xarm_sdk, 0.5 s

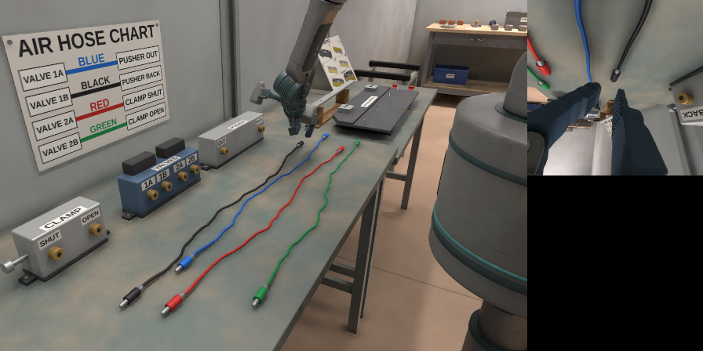R 741 -123 919, 43 -55 -71, 87 46 17, 24. Base. Camera -148 726 1346, 71 -56 -44, -62 -79 0
arm.set_servo_cartesian([740.6, -122.9, 919.2, 166.8, 42.9, 108.8])
arm.set_gripper_position(227)
base.move(0.0, 0.0, 0.0)

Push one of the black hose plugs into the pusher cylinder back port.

arm.set_servo_cartesian([745.7, -116.7, 906.4, 164.6, 44.6, 104.5])
base.move(0.3, -0.1, 0.0)
